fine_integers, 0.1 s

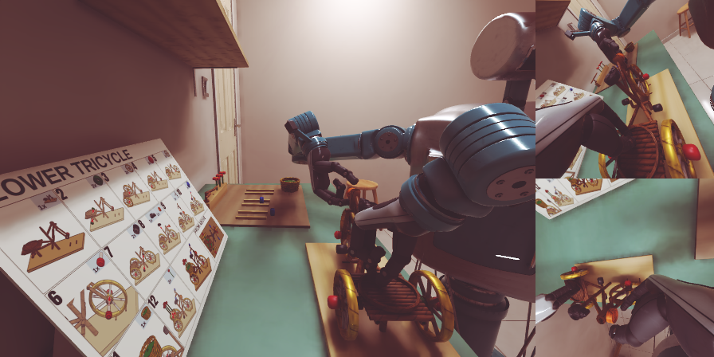R 441 -219 960, 21 97 -12, 10 -14 -98, 18, tips 15 24 124, 15 70 125, 6 44 74. L 587 -97 891, 0 -2 -100, 29 96 -2, 0, tips 17 -40 124, 16 -54 125, 6 -44 74. Base. Camera 923 10 1121, -69 -67 -25, -69 72 -1
44086,-21864,96030,-16970,692,-2548,1779,1505,2392,12427,1534,6980,12537,601,4361,7424,58668,-9676,89093,4566,31070,-279,0,1654,-4035,12388,1626,-5431,12530,618,-4351,7425,0,0,0

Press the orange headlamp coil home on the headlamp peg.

44972,-21244,95828,-16980,705,-2539,1757,1492,2349,12471,1499,6989,12583,605,4366,7365,58633,-9741,87492,4606,31081,-3,550,1354,-3335,12488,1425,-6471,12802,616,-4359,7364,6,7,1
